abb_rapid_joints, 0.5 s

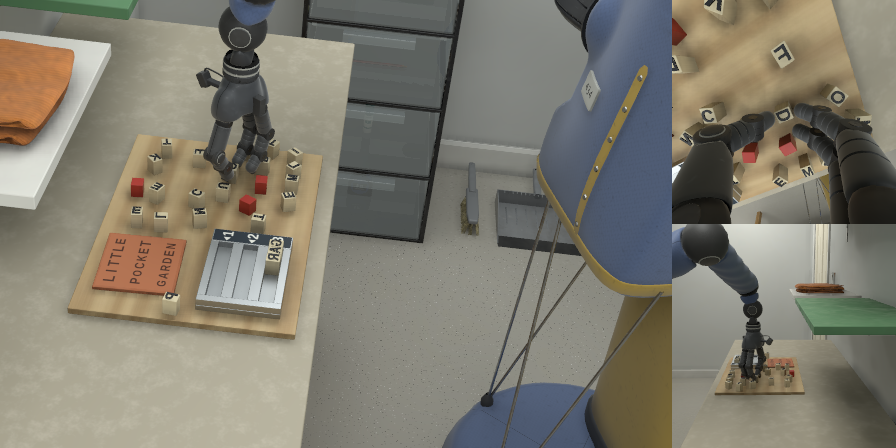R joints 118 39 -121 116 -70 13 -58, 695 -213 48, 1 0 -100, -75 -66 0, 24, tips 0 -24 176, 15 22 178, -15 23 178. Torso joints 544. Base. Camera 955 1358 1148, -22 -76 -61, -97 21 9
MoveAbsJ [117.6,38.9,-121.0,115.5,-69.6,12.9,-58.1], vmax, fine, tool0;
g_MoveTo 23.5;
Set_thumb [0.0,-23.6,176.0];
Set_index [15.2,22.2,178.0];
Set_middle [-15.2,22.7,177.6];
Set_torso [543.6];
Set_base [0.0,0.0,0.0];

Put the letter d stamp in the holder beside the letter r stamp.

g_MoveTo 15.2;
Set_thumb [0.0,-19.6,176.1];
Set_index [15.2,17.2,178.0];
Set_middle [-15.2,18.7,177.6];
